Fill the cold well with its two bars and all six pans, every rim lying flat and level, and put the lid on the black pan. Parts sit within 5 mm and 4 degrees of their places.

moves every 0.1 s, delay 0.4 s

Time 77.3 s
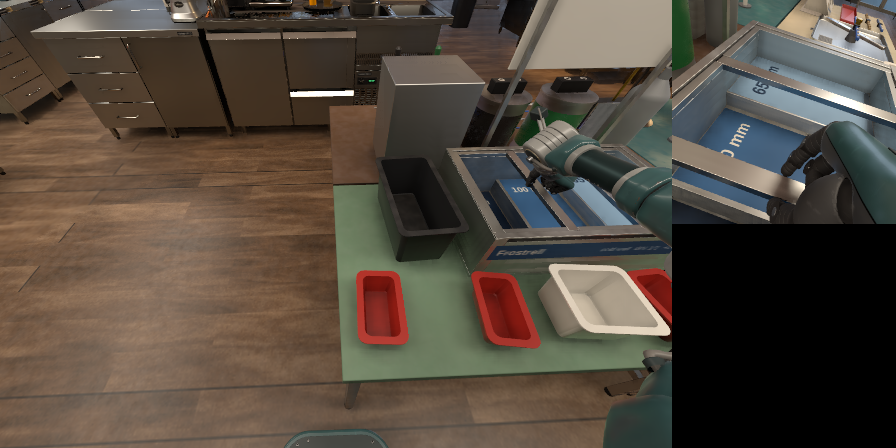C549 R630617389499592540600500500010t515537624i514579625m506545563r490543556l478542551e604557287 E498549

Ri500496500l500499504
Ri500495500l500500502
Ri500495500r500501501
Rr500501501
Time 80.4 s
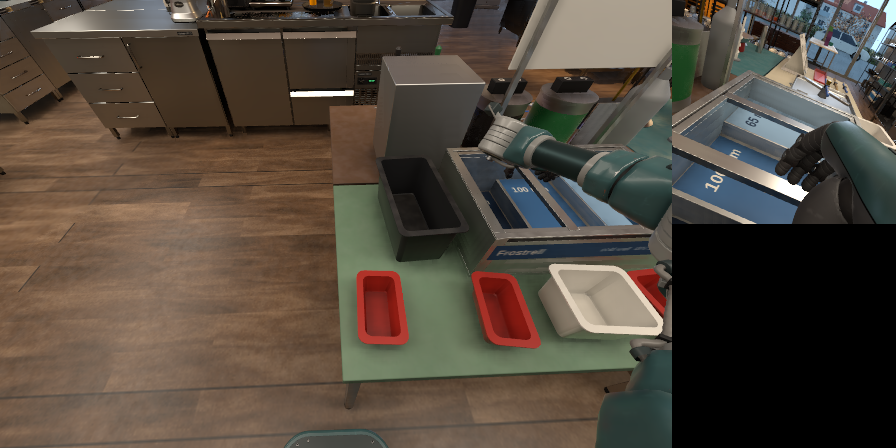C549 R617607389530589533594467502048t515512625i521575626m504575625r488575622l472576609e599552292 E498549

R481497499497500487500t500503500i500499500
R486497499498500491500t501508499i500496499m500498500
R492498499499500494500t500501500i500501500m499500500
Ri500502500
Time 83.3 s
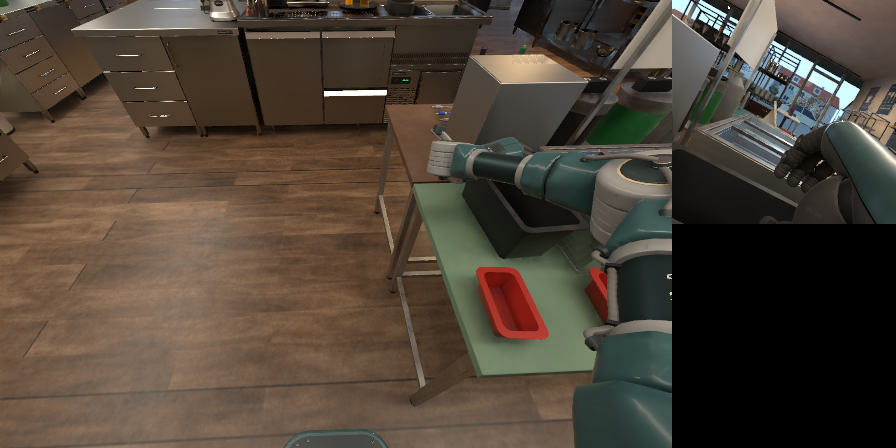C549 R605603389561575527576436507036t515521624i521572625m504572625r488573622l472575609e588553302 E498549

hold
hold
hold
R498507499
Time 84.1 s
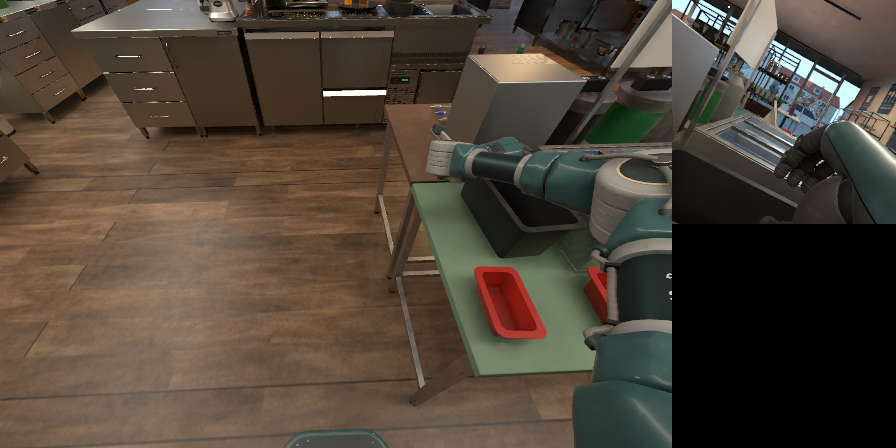C549 R604604389561575527576436507036t515521624i521572625m504572625r488573622l472575609e587553302 E498549

R496521499
R497511499
hold
hold
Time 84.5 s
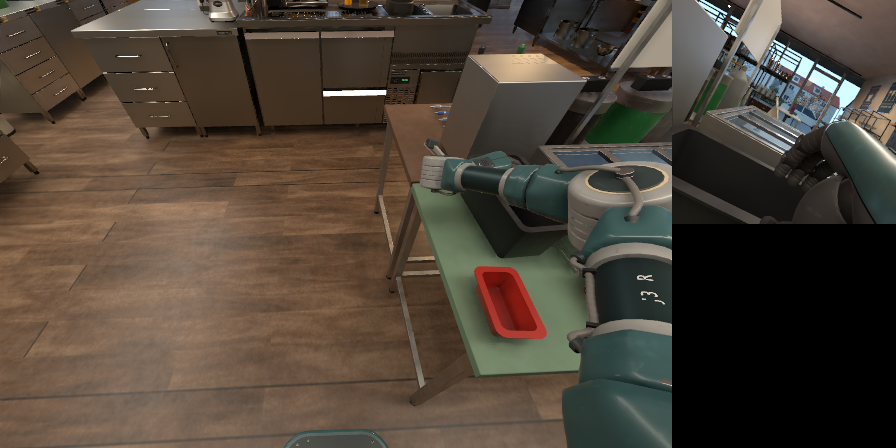C549 R602615389561575527576436507036t515521624i521572625m504572625r488573622l472575609e584559304 E498549

hold
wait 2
R500499498
hold
hold
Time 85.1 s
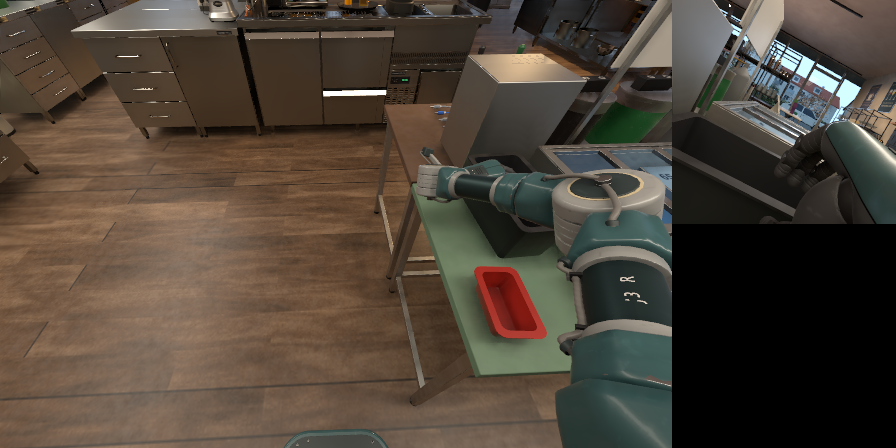C549 R602620389561575527576436507036t515521624i521572625m504572625r488573622l472575609e582562305 E498549

R499498499
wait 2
R503504499
R506509500
R509513501
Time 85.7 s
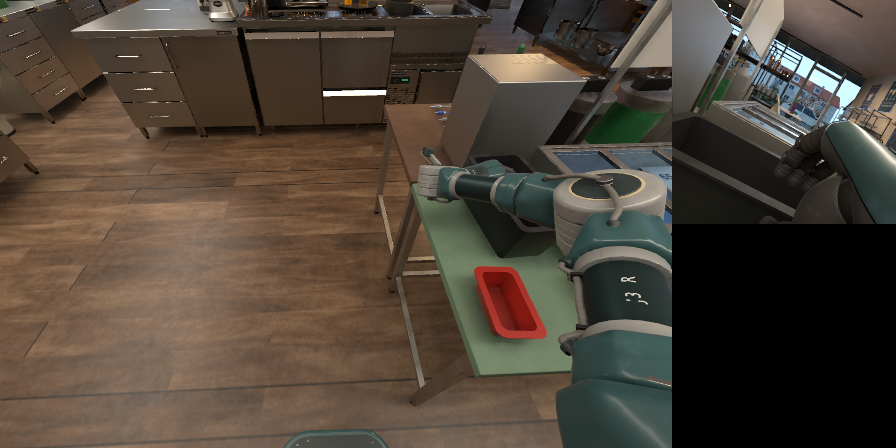C549 R602620389561575527576436507036t515521624i521572625m504572625r488573622l472575609e582562305 E498549

R509512502500499500500t500503500i500498500m500497500r500497500l500498500
R509510502t500504499i500499500m500499500l500497500
R507509502t501511498i500496499m500498499
R504505501t500501500i500501500m500499500
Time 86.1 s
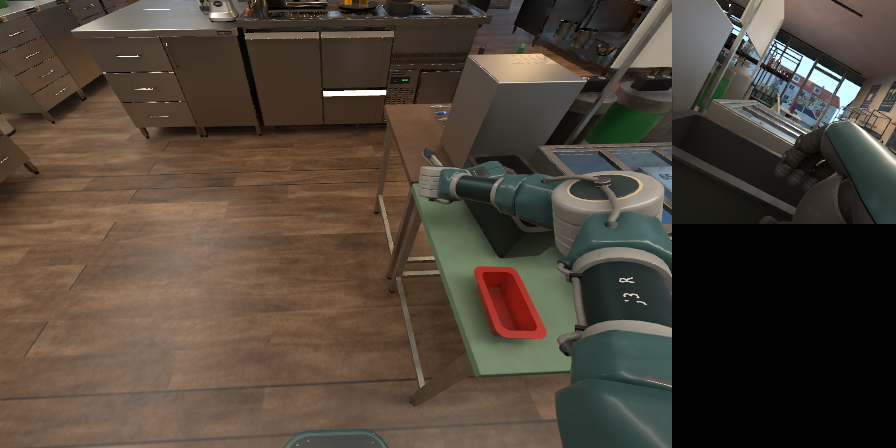C549 R604621389561575526576436507036t515521624i521572625m504572625r488573622l472575609e582563305 E498549

Rt500507499i500497500m500498500
Rt499496501i500500501m500499501
Rt500501500i500499500r500496500l500496500
Rt501508498i500496499m500497499r500495500l500495500
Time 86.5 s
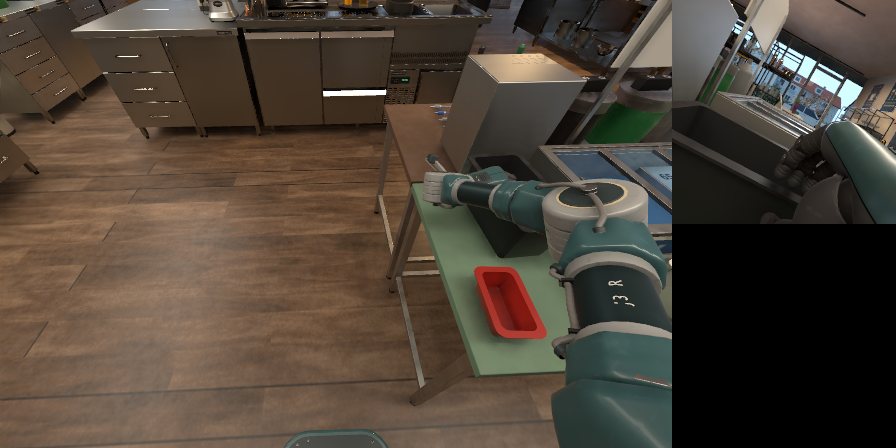C549 R607626391560575527577436507030t515526624i521570625m504571625r488570622l472573609e581566305 E498549

Rt500503501i500496500m500495500
Rm500495500r500495500l500494500
Rt499499502i500498501m500496501r500495500l500495500
Rt500503500i500496500m500495500r500495500l500494500
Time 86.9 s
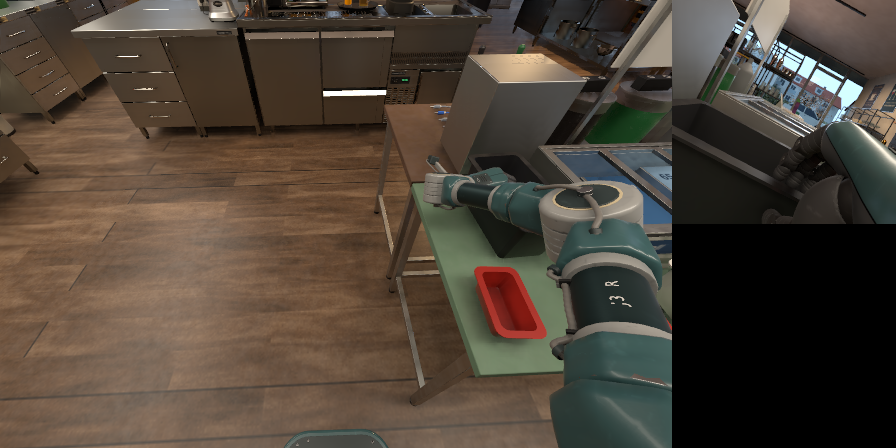C549 R608627391560575527577436507026t515528624i521569625m504569625r488568622l472570609e581567305 E498549

Rt500505500i500495500m500495500r500495500l500494500
Rt500506500i500495500m500494500r500495500l501494500
Rt499500500i500495500m500495500r500495500l501494500
Ri500495500m500495500r500495500l500497500
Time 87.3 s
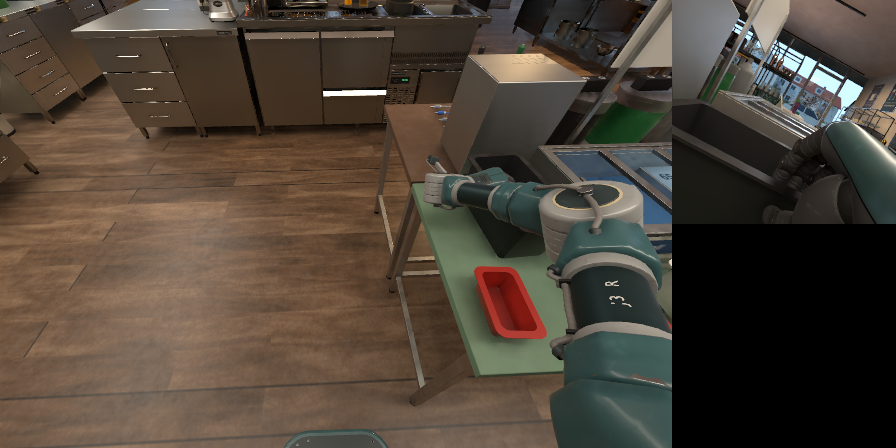C549 R608627391560575527576436507018t515531625i521565625m504563626r488562622l472563609e581567305 E498549

Rt500499499i500495500m500494500r500495500l500500499
Ri500495500m500494500
Ri500494500
Rt500507499i500497499m500499499r500496500
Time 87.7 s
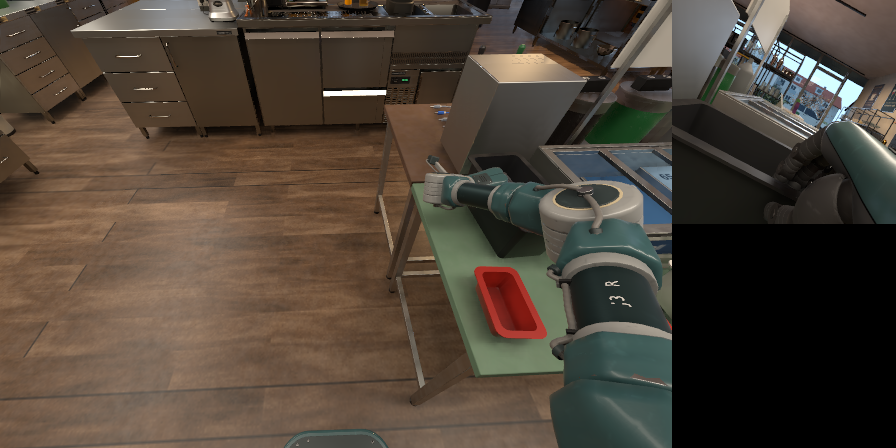C549 R608627391560575527576436507009t515534625i521559625m504557626r488556622l472558610e581567305 E498549

Rt501515496i499493497m500498498
Rt502523492i499489494m500496497
Rt502523491i499489495m500495497r501495498l501499500
Ri499488495m501493497
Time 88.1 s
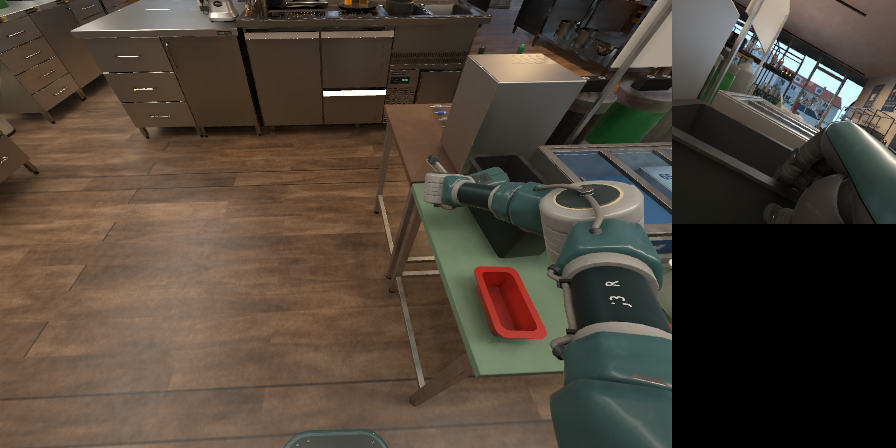C549 R608627391560575527577436507006t515533624i521555627m504551626r488551622l472558609e581567305 E498549

Rr501494497
hold
Rm500494497l500499500
hold
R499494498
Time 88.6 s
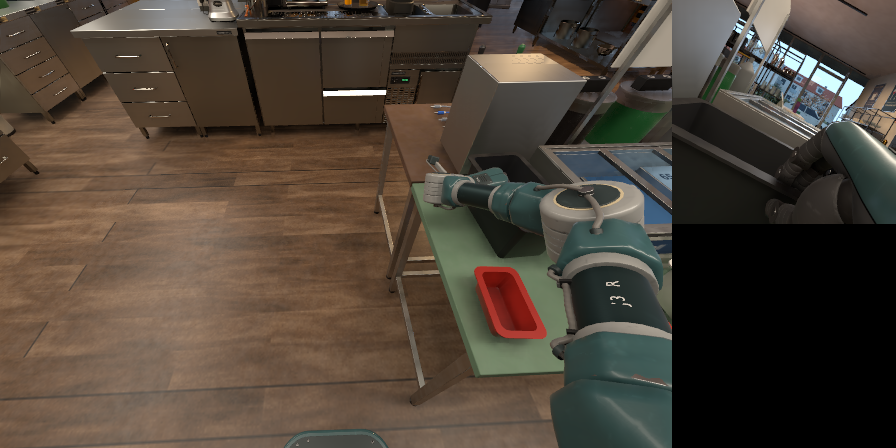C549 R608627391560575527577436508000t515537624i520553625m504551625r488550623l473558609e581567305 E498549

R499486498
R499474499500501498500
R499462499500501497500
R498452499501501496500i500486495m500496498r500499499l500499500
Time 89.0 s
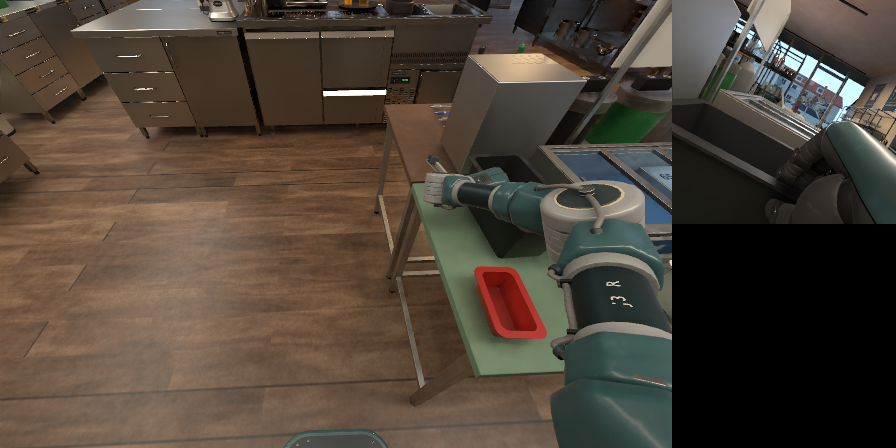C549 R608627391560576527577436508000t515537624i520553625m504550625r487549622l472558609e581567305 E498549

R497445498501502496500
R498442498500502495500
R499442499500502495500t500522492i499485494
R503443498500502494500
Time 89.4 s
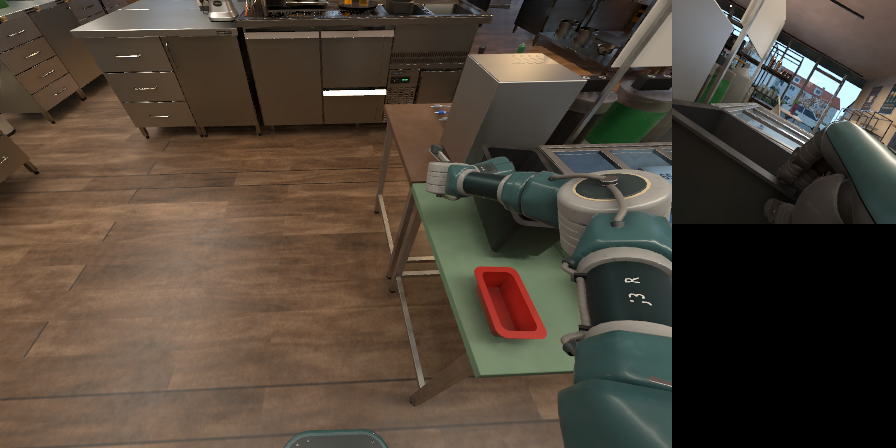C549 R608616391561575526576435507001t517536624i520555625m504549625r488546621l473557609e583562304 E498549

R509444496501502494500
R518451493500502494500
R526463491500502494500
R528477491500501495500t499522491l500499500
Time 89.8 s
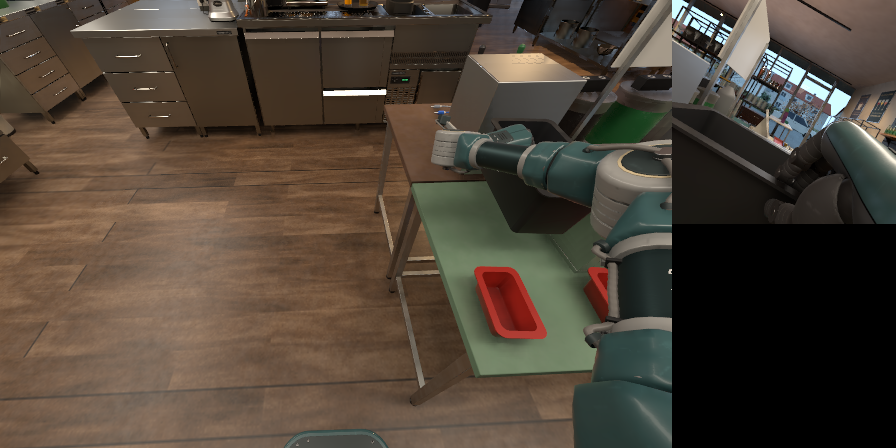C549 R608594391566571525573431505001t516536624i521555626m503549625r488548621l472556609e586551303 E498549

R524489492501501496500
R515495494
R505498497500500498500
hold
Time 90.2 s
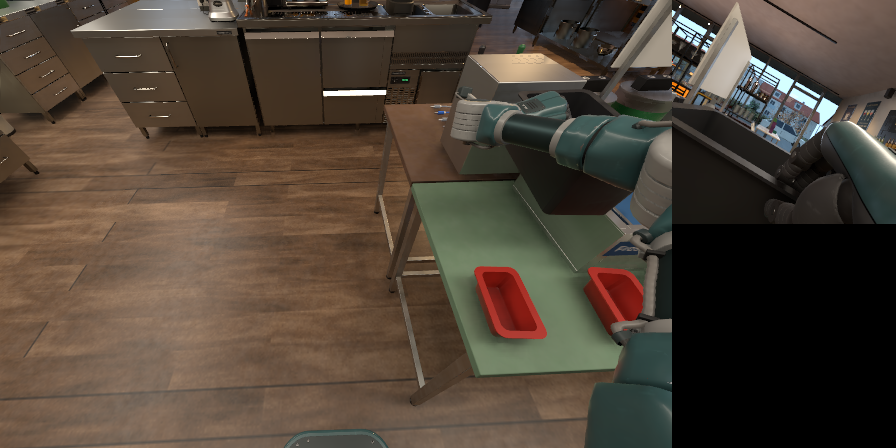C549 R616577388571567523568427503001t516536624i521555626m503549625r488548621l472556609e590543299 E498549

R497498499500500498500
R498498498
R499498498500500498500 B500499500
B500495500
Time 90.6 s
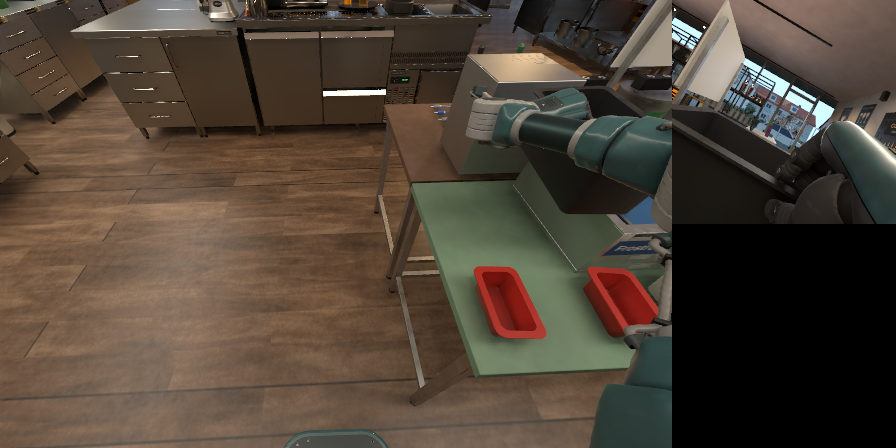C549 R622575387572565523567425503001t516536624i521555626m503549625r488548621l472555609e592542296 E498549

B500486500
B501476500
B501466500
B501459499
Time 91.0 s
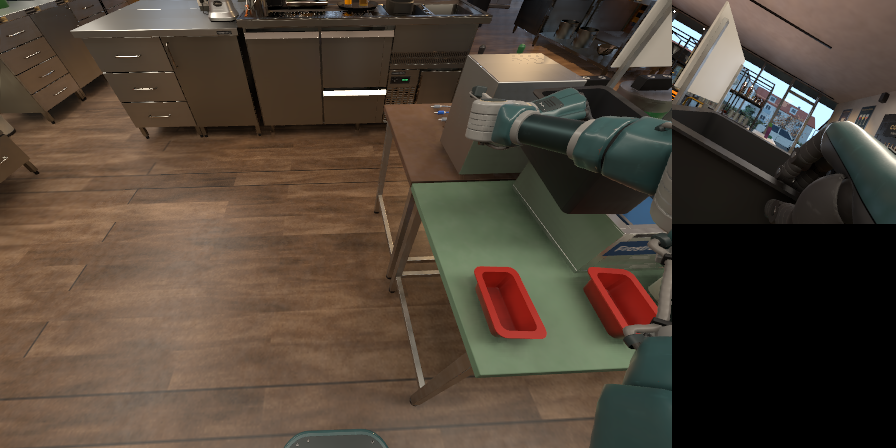C549 R622575387573565523566425502001t516536624i521555626m503549625r487548621l472555609e593542296 E498549

B501454499
Rt498522491i499484493r500499500l500499500 B501452500
B501452500
R496497499500500498500 B501455500
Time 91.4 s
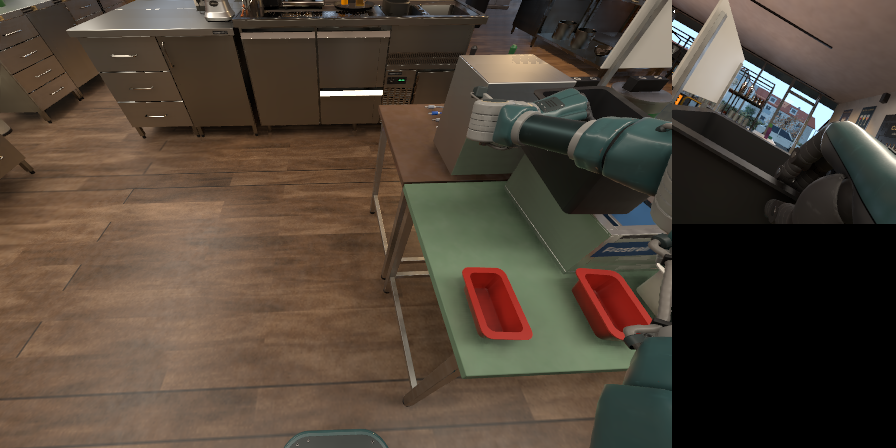C549 R623575387573565523566425503001t516536624i521555626m503549625r487548621l472555609e591542296 E498549

B501460500
Ri499486494r501497499l501499500 B501467500
B501475500
B500485500
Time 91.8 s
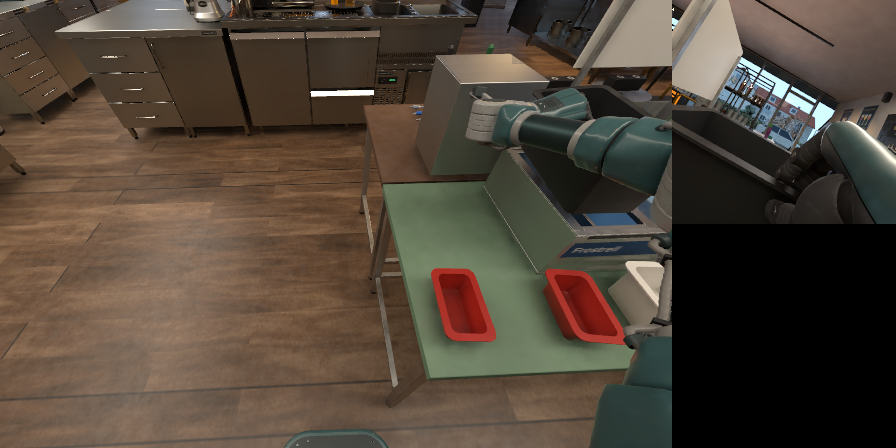C549 R622575387573565523566425502001t515536624i521554625m503549625r487548622l472555609e590542296 E498549

hold
hold
hold
hold
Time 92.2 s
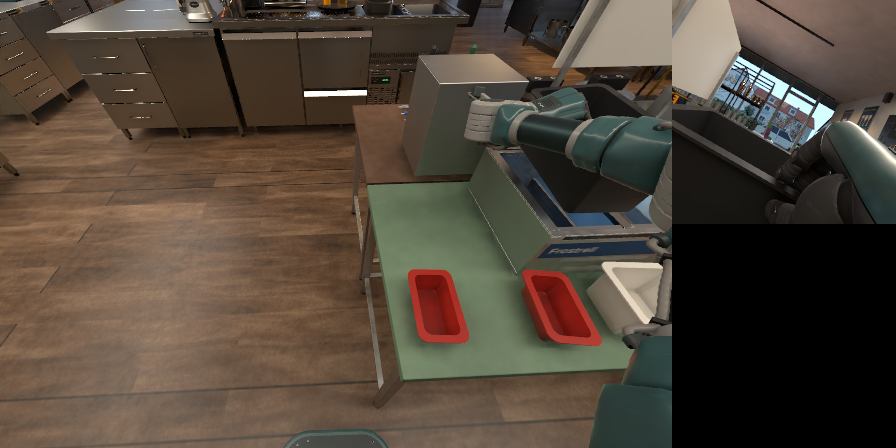C549 R621575387573564523566425502001t515536624i521555625m503549625r488548622l473554609e590542296 E498549

hold
hold
hold
hold
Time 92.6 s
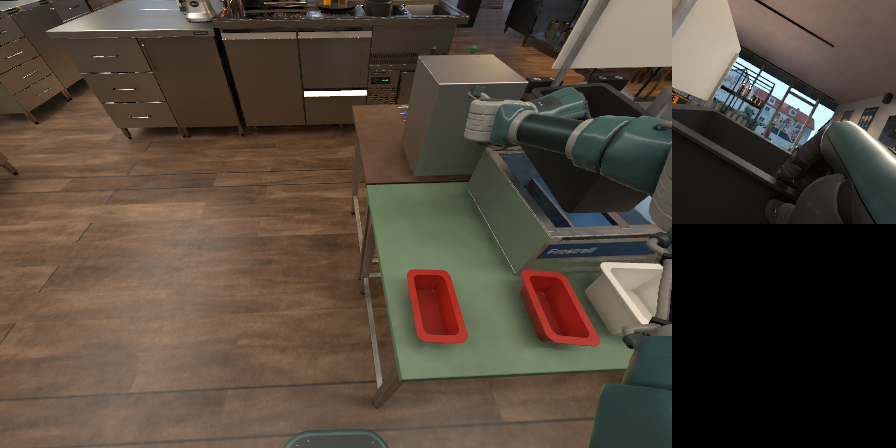C549 R622575387573564523565424502001t515536624i521555625m503549625r488547622l473554609e593542297 E498549

R499501498500498500500
R500505499500496502500
R502509498499494504500
R502512499499493506500t498522491m501497498
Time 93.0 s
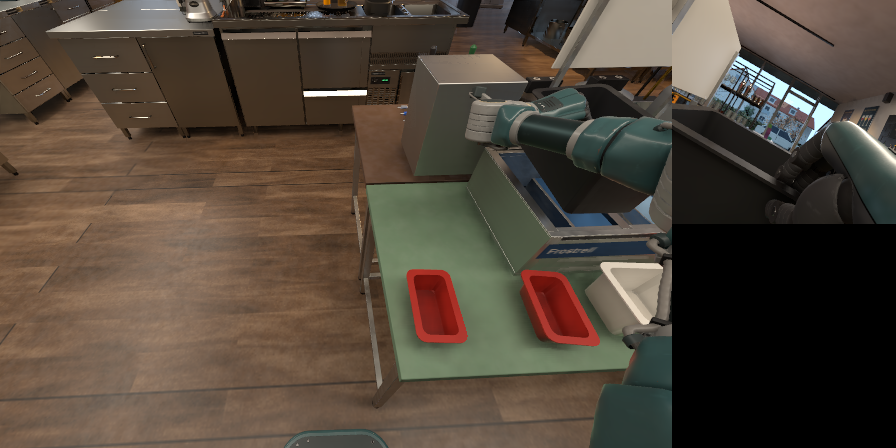C549 R622575387573564523566425502001t515536624i521555625m503549625r488547622l473554609e592542296 E498549

R502519498499494506500
R501526499500495505500
R500532499500497503500
R499533499500499502500
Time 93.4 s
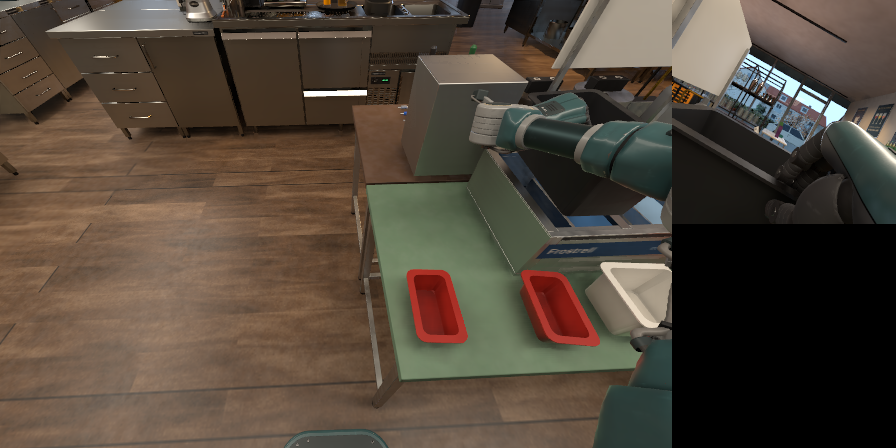C549 R623578387568568527569428507001t515536624i521555625m503549625r488547622l473554609e595542295 E498549

R498533498500500502500
R498532498500500502500
R499531498500500502500
R499529498500500503500
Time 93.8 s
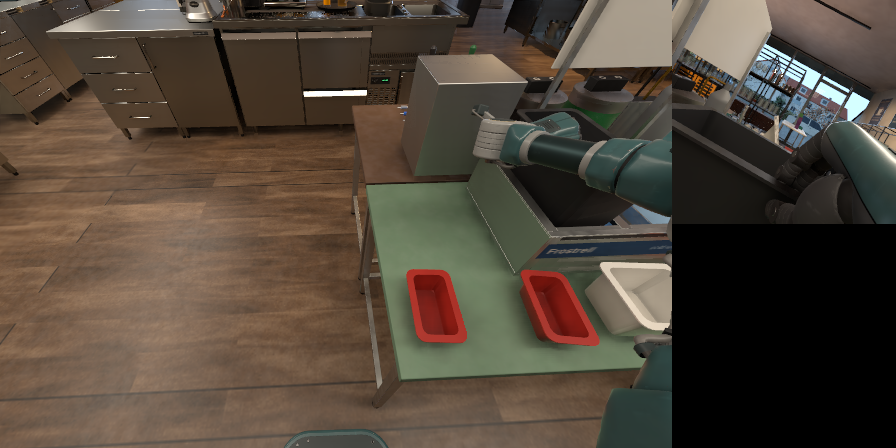C549 R623590388561573530574433512001t515536624i521554625m504550625r488548622l473554609e597546293 E498549

R499524498500500503500
R499516498500500503500
R498507498500500502500
hold
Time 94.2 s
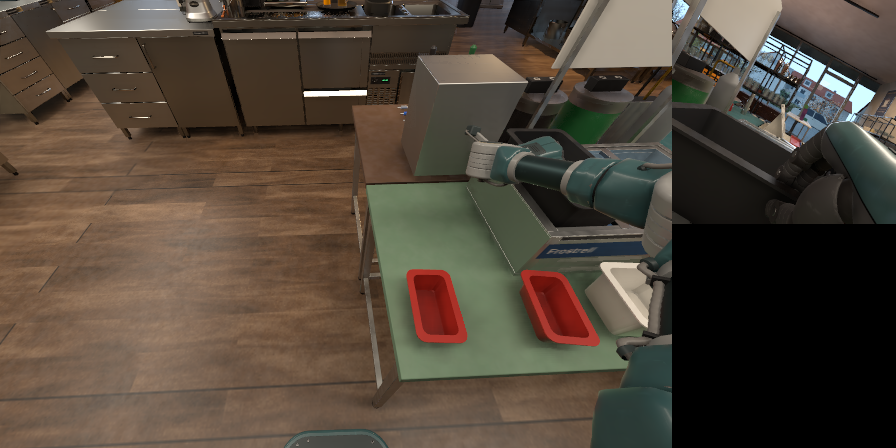C549 R623604388558576530577437512001t515536624i521554625m504550625r488547622l473554609e596552294 E498549

hold
R499497499
hold
hold
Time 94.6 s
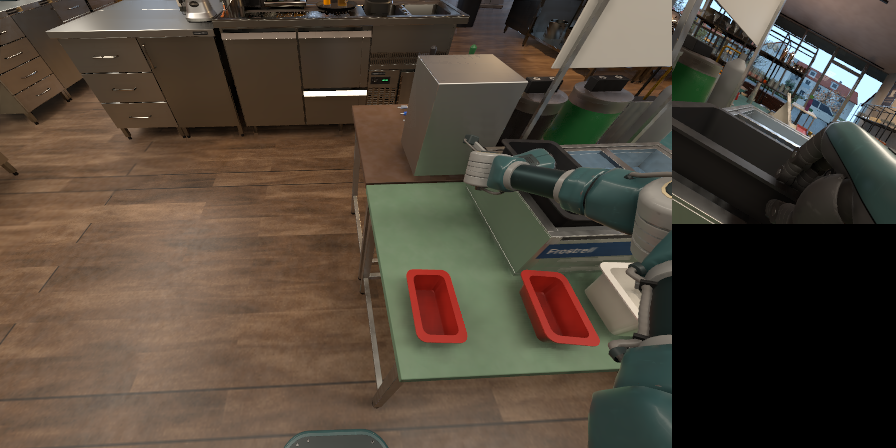C549 R623611388554579530580441512000t515537624i521554625m504550625r488548622l473554609e596555295 E498549

hold
Rm500497499
R498498498
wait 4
R498498499500500500500
R498498499500500501500
R498499499500500501500
R499499498500500501500
R498500498500500501500
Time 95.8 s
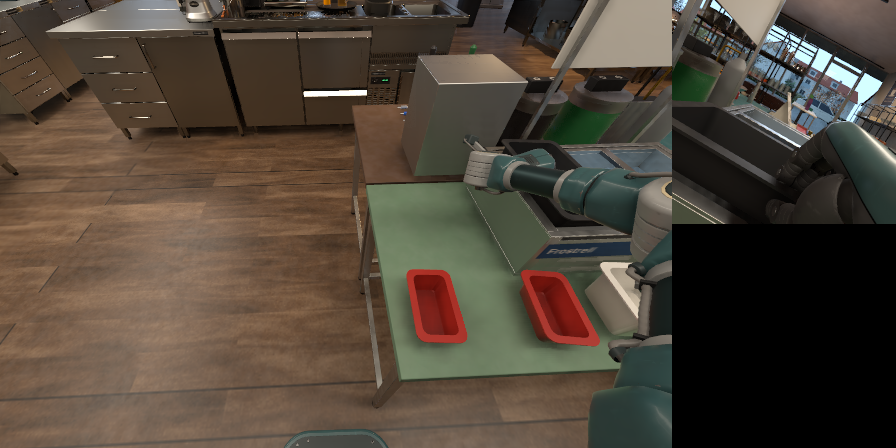C549 R623611388554579530580441512000t515537624i521554625m504550625r488548622l473554609e596555295 E498549

R498500499500500501500
R498501499500500501500
R498502499500500501500
R498502498
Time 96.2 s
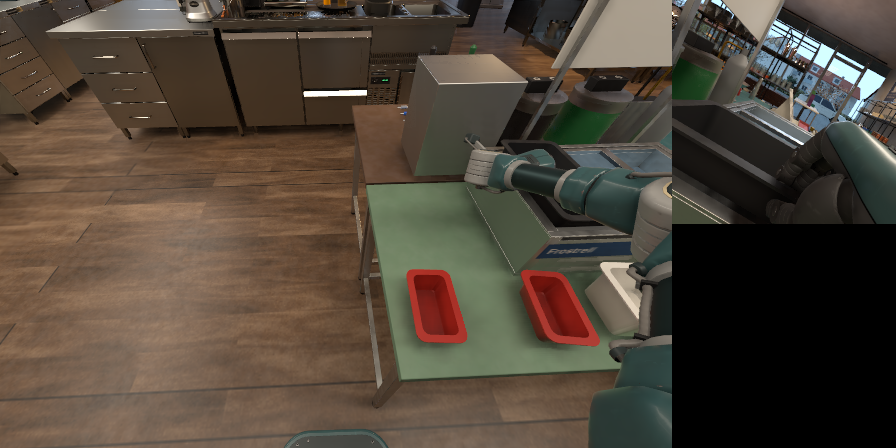C549 R623612388552580530581443512000t515537624i520554625m504550625r488548622l473554609e596555295 E498549

R498501498500500500500
R498500499
hold
hold
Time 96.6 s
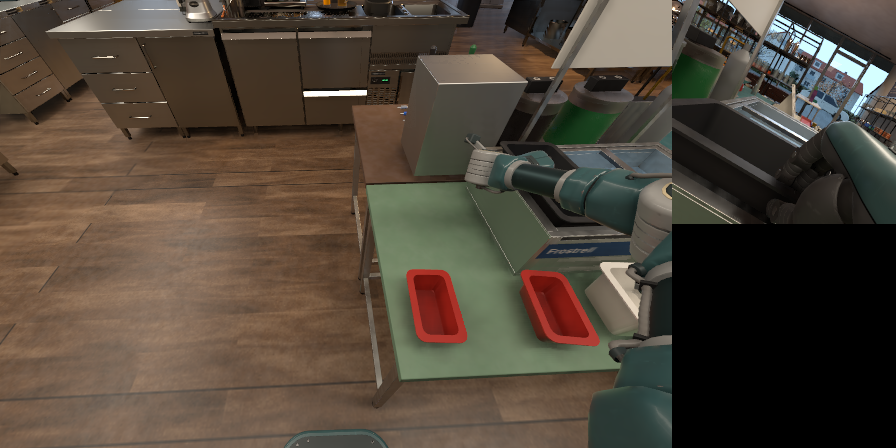C549 R623613388550581529583445512000t515537624i520554625m504550625r488548622l473554609e596555295 E498549

hold
R498498498500500500500t499511496i500493497m500498499r500498499
R498497498t500499500i500499500m500499500r500499500
R498496499i500501500m500501500r500501500l500501500
R498496499
R498496499t500500499m500501500r500501500l500502500
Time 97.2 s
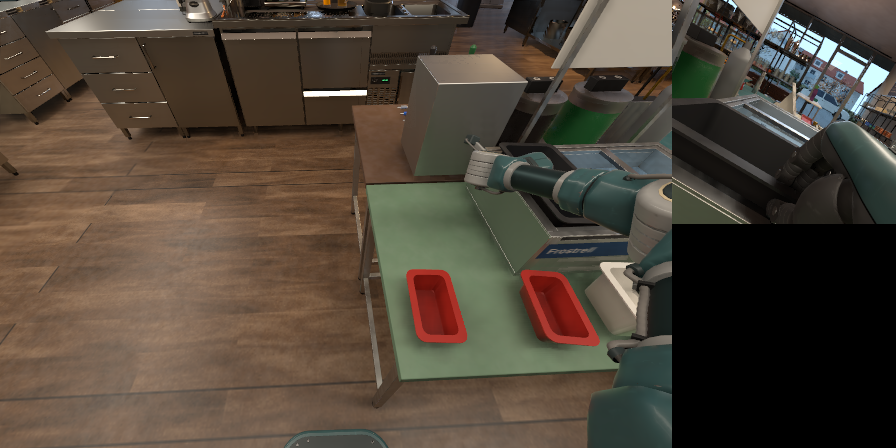C549 R623614388550582529583445512000t514537624i520554625m504550625r488548622l473554609e596556295 E498549

R498496498t500502499l500501500
R498495498t500496500i500505500m500508500r500503498l500506500
R498495498t500499500i500504499m500509499r501505499
Rt501493500i500509499m500515498r500517499l500509500
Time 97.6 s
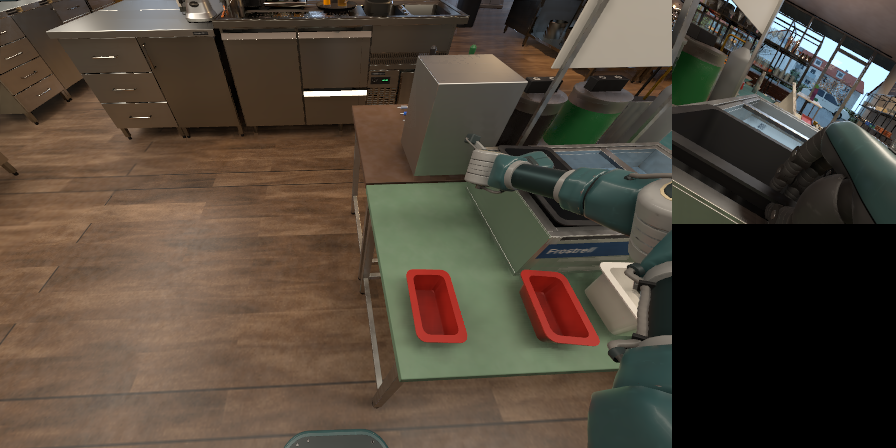C549 R623614388550582529583445512005t514534624i521556626m504552626r487550622l473555609e596556295 E498549

R497496498t501497500i500503500m501506499l500504500
Rt501492499i500506500m500506500r501512499l500508500
R497497499t501486500i500509501m500507501r500510500l500510500
R497498499t501486499r500506500l500510500
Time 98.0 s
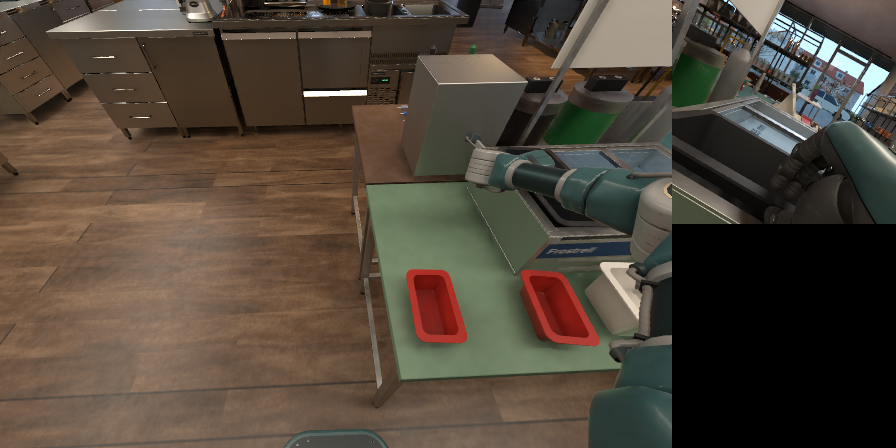C549 R622613388550582529583445512014t514530624i521560625m504559625r487555622l473560609e596555295 E498549

R497498499t501487500
R497500498t500489500
hold
hold
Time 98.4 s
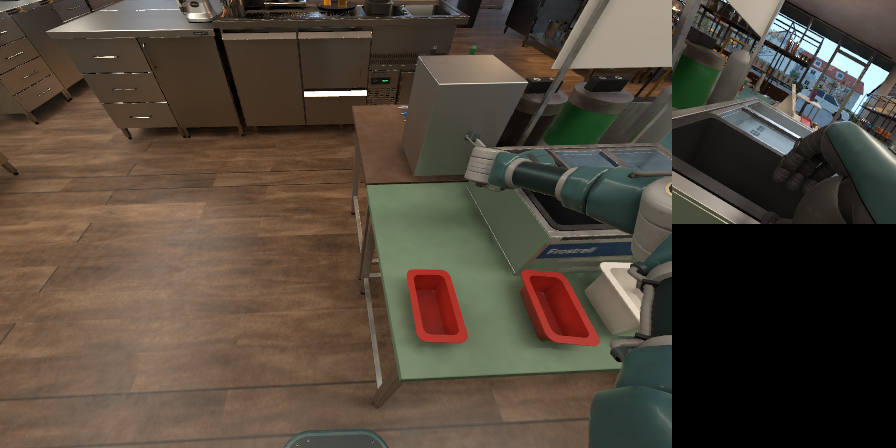C549 R622611388550582529583445512031t515523624i521569625m504569625r488571621l473571609e596555295 E498549

R499501499t499493501
hold
R497497499t498493502
R492489498500500501500t498494502
R491476498500502504500
R493461498500506508500t500503501
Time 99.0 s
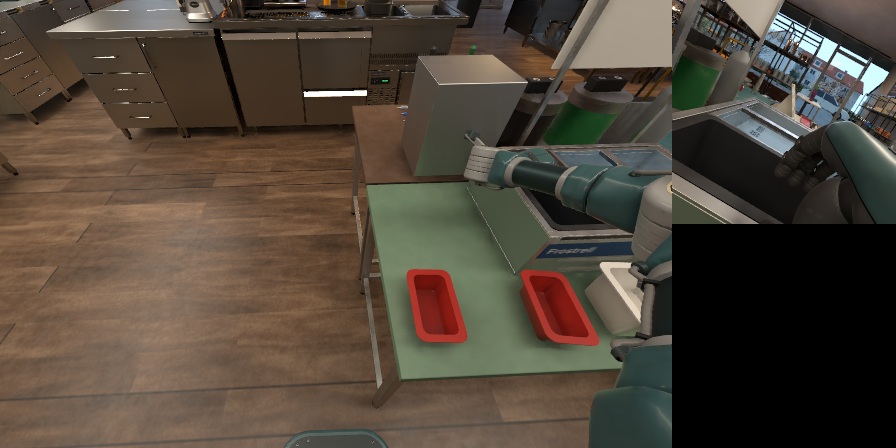C549 R622611388550582529583445512040t516518623i521572626m504572625r487573621l473575609e596554295 E498549

R492457497500510512500t501508500
R485464494500512515500t501509500
R477477491501512516500t500506499
R471487488501512516500
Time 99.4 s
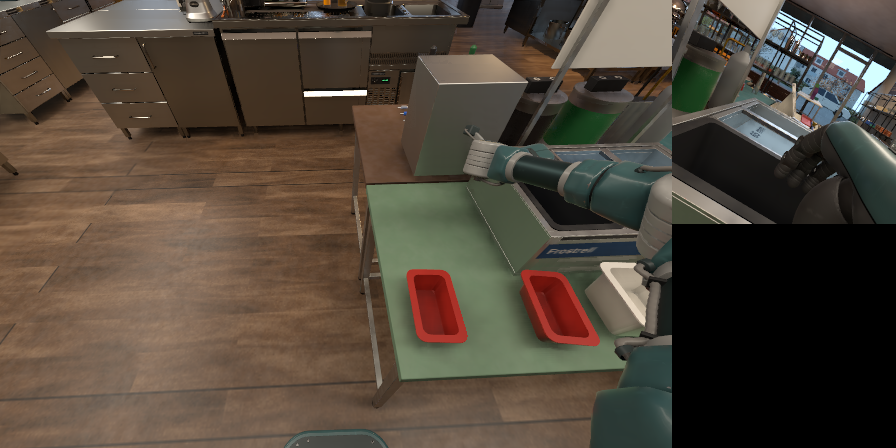C549 R619607388548583529584447511046t514512625i521572626m504572625r487573621l473575609e596552294 E498549

R468494486501512516500
R467498486501513517500
R467499486501513517500
R468500486501512517500
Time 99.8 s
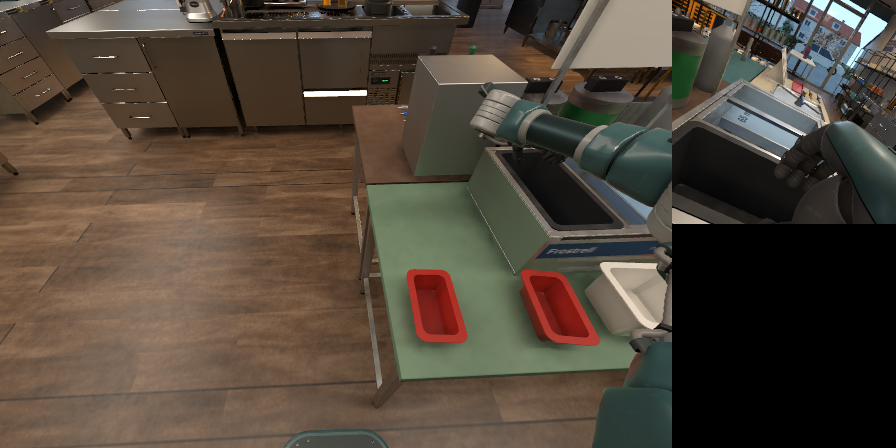C549 R614593386535591523593464498037t515520625i521572626m504572625r487573621l473575609e595546295 E498549

R468500486502511517500
R469500486502511517500
R470499487502512517500
R471499487502512517500e501499499
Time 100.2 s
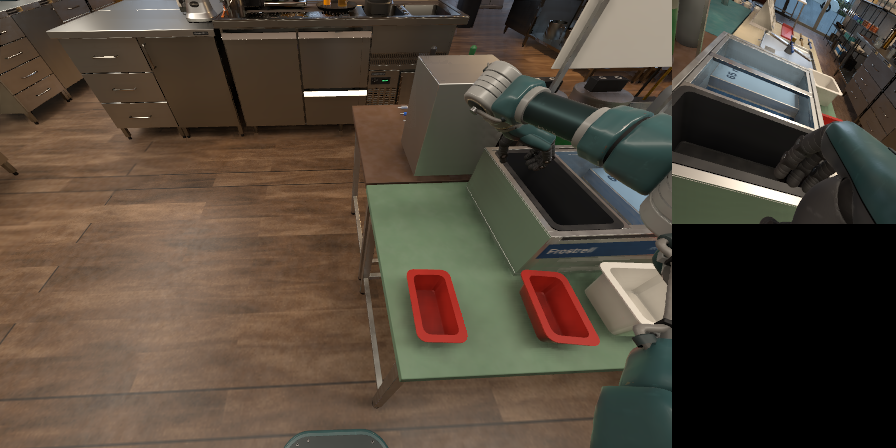C549 R601592381517596520597487481036t515521624i521572626m504572625r487573621l473575609e594545296 E498549

R471500487502511517500e502494498
R471500487502511517500e504497496
R471500487502511517500e506501494
R471501487502511518500
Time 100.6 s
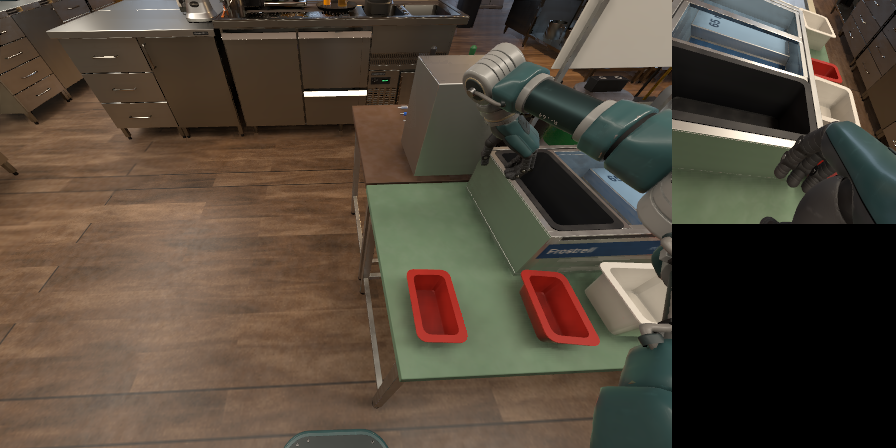C549 R588592375497598521593510466036t515521624i521572626m504572625r487573621l473575609e594545296 E498549

R471501487502511518500
R471501486502511517500
R471501486501511517500
R470502486501511517500
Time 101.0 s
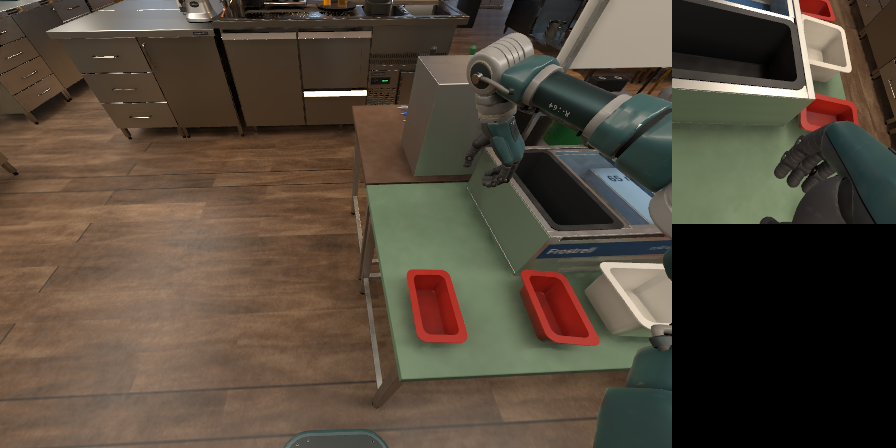C549 R575592371479594526582532452036t515521624i521572626m504572625r487573621l473575609e596544294 E498549

R470503487500511517500
R469503487500511517500
R468504487499512517500
R468505486498512517500
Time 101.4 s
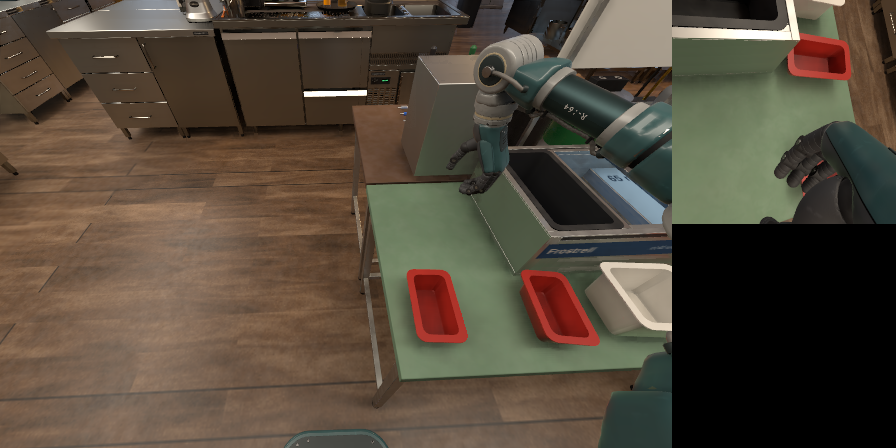C549 R563592366461586533564551442036t515521624i521572626m504572625r487573621l473575609e600547291 E498549

R467505486497512517500
R467506485497512516500
R466506486496512516500
R466507486495511516500
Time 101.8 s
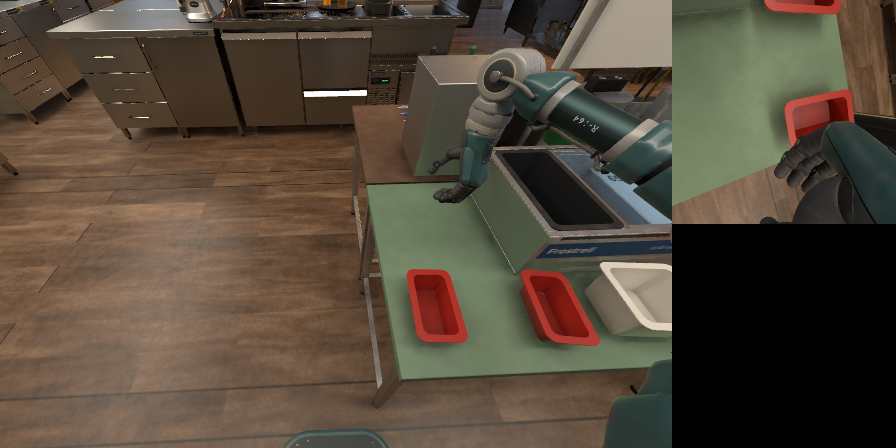C549 R551593361448576539540562433036t515521624i521572626m504572625r487573621l473575609e603551288 E498549

R465507486494511516500
R464508485493511515500
R463508484492511515500
R462509484491511515500
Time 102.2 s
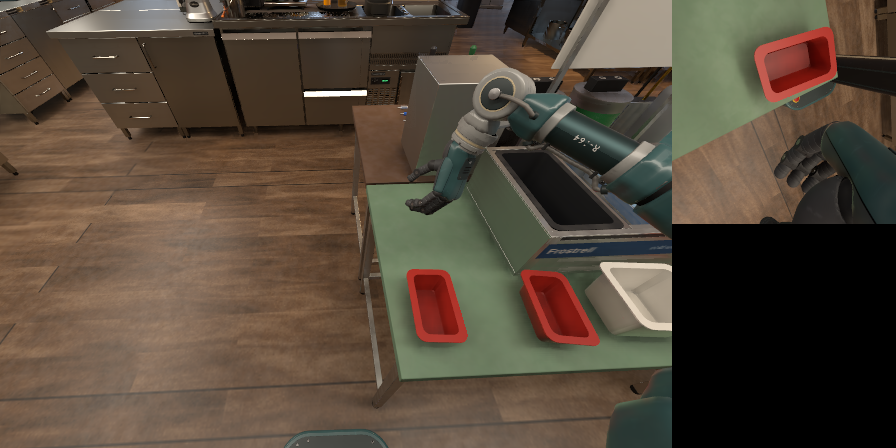C549 R537595356440565546513565425036t515521624i521572626m504572625r487573621l473575609e605555285 E498549

R461510484490510514500
R460510484489510513500
R459510484488509513500
R459511484487509512500
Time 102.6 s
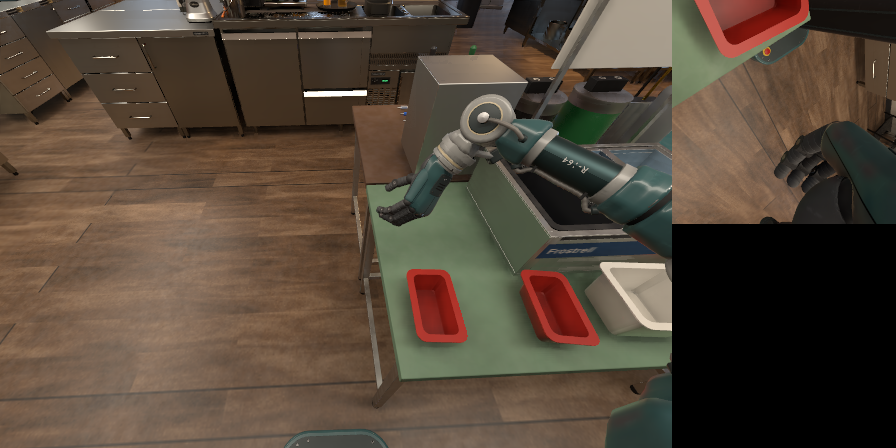C549 R523597350434557550488557419036t515521624i521572626m504572625r487573621l473575609e606560284 E498549

R459511484485508510500
R458511484484508509500
R458511484483508508500
R459512484483507507500
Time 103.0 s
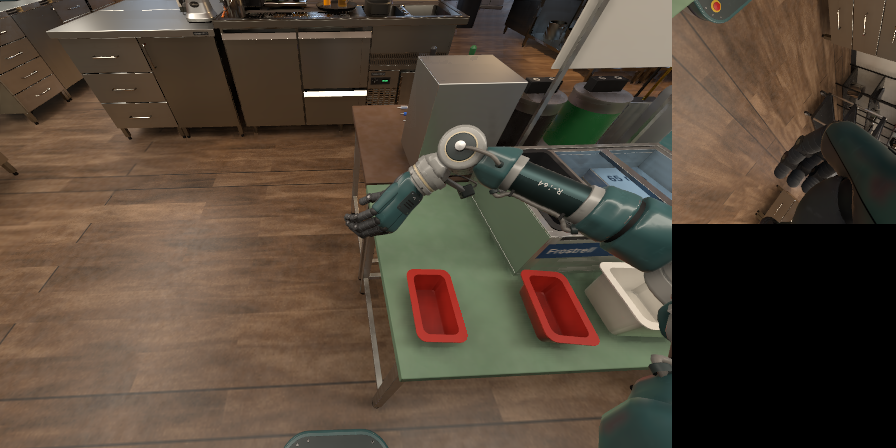C549 R508601344431552551466539414036t515521624i521572626m504572625r487573621l473575609e605566285 E498549

R460511484482507505500e482510515
R460511485482507504500e480508516
R460510485482507503500
R461511485481506502500
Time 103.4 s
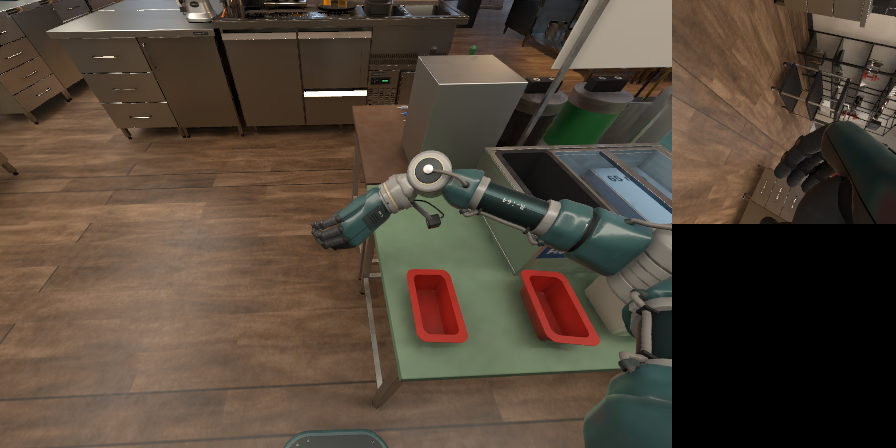C549 R491606338430554547453514413036t515521624i521572626m504572625r487573621l473575609e600572290 E498549

R462511486481506500500
R463511487481507499500
R463510487482508499500
R464511487482508499500
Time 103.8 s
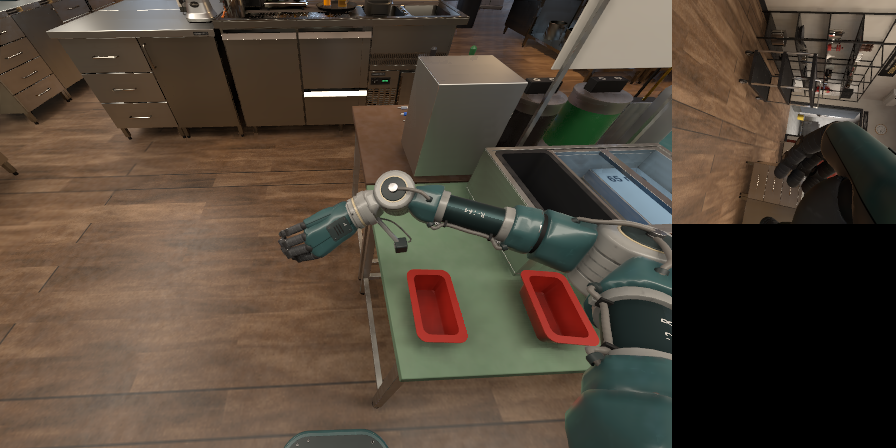C549 R476611332431561538444489418036t515521624i521572626m504572625r487573621l473575609e592576296 E498549

R464511486482508499500
R464511486482509499500
R464511487483510499500
R465511487483511499500
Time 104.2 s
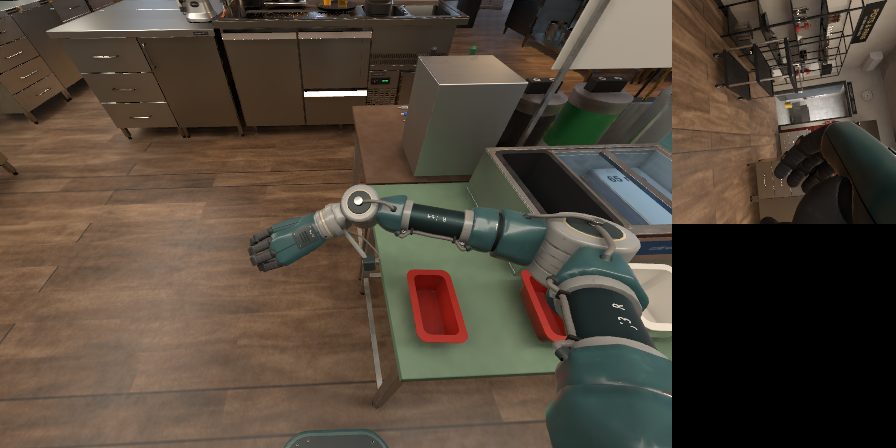C549 R461616326435571527437468429036t515521624i521572626m504572625r487573621l473575609e581578303 E498549

R465512487484511499500
R466512487484512499500
R466512487485513499500
R466512487485514500500
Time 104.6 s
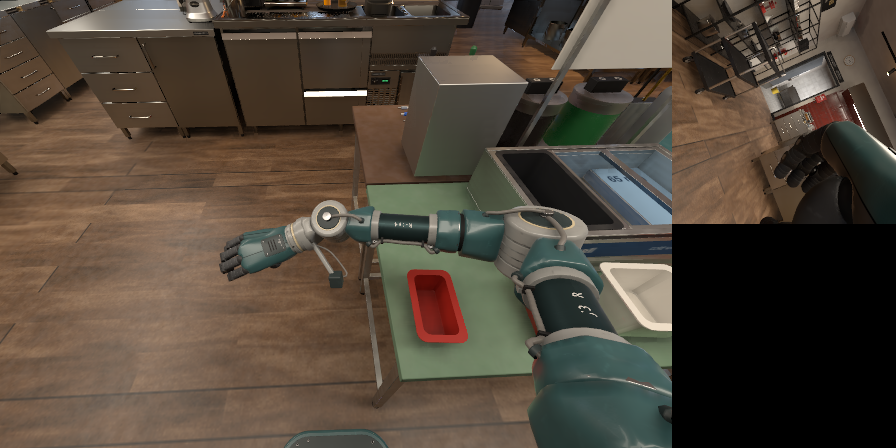C549 R447621321439577515429454447036t515521624i521572626m504572625r487573621l473575609e570580308 E498549

R467511487486513501500
R470511488488513502500
R476509490491511502500
R482507492493508502500
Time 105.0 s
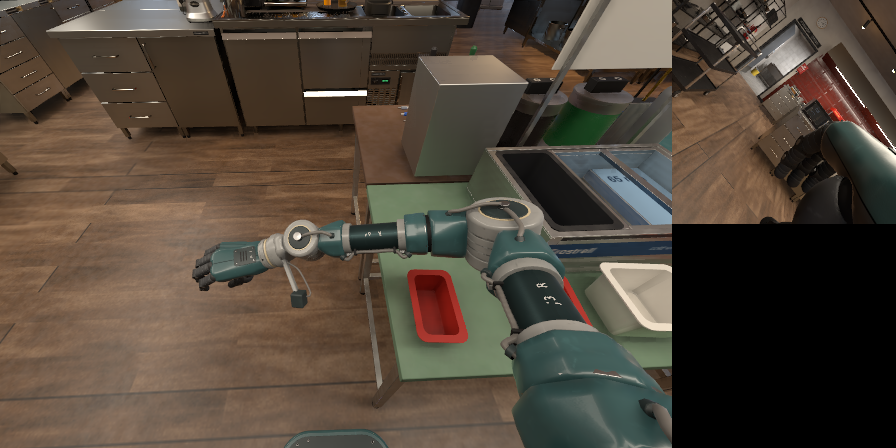C549 R434626316442581506421446472036t515521624i521572626m504572625r487573621l473575609e559579312 E498549

R489503495496505501500
hold
R499500498
hold
